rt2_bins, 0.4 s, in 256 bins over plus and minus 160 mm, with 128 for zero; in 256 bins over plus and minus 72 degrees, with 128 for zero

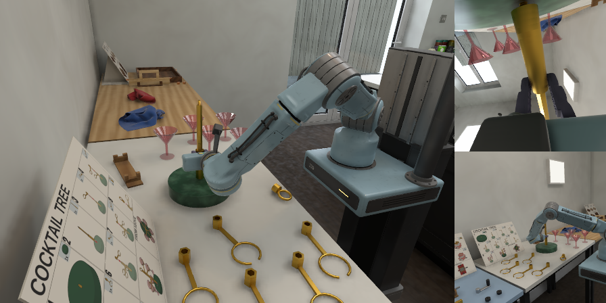R 598 -25 130, -1 -99 -16, 100 -1 0, 25. Camera 797 760 524, -30 -85 -43, -95 31 3

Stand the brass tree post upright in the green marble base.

0 128 128 125 128 128 128 65
